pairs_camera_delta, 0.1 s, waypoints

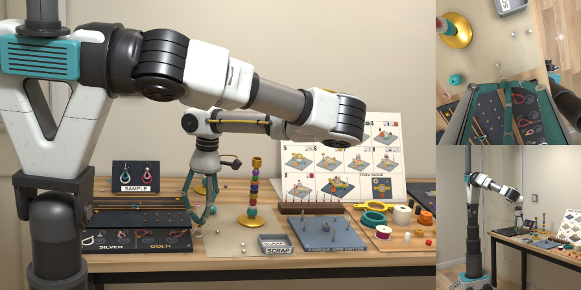R -46 202 1432, -9 95 30, -64 17 -75, 0, tips 0 -6 199, 5 3 200, -6 3 199. Base. Camera 720, 7 -94 -33

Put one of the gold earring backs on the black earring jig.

position x=-39 y=-22 z=+24 rotation rx=+2.3 ry=-17.8 rz=-6.3 thumb thumb_x=+0 thumb_y=+0 thumb_z=-1 index index_x=-1 index_y=-1 index_z=+0 middle middle_x=+1 middle_y=-1 middle_z=-1 | base forward=+1 left=+0 turn_left=+0.0
